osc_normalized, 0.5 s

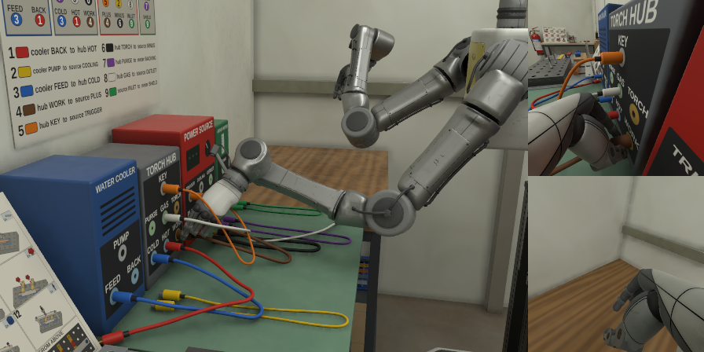R 504 -442 293, 37 21 -91, 43 -90 -3, 18, tips 15 27 134, 16 75 136, 7 47 80, -11 43 71. L 756 381 66, 58 -1 -82, 1 -100 2, 6, tips 16 -35 135, 17 -66 136, 7 -49 67, -11 -47 60. Base. Camera 329 1410 507, 23 -94 -27, -97 -23 0

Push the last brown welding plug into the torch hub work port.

[0.000, 0.000, 0.000, 0.000, 0.000, 0.000, 0.66, 0.000, 0.000, 0.000, 0.000, 0.000, 0.000, 0.000, 0.000, 0.000, 0.000, 0.000, 0.000, 0.000, 0.000, 0.000, 0.000, 0.000, 0.000, 0.81, -0.015, 0.152, 0.040, -0.026, -0.160, 0.048, 0.000, 0.000, 0.000, 0.000, 0.000, 0.000, 0.000, 0.000, 0.000]
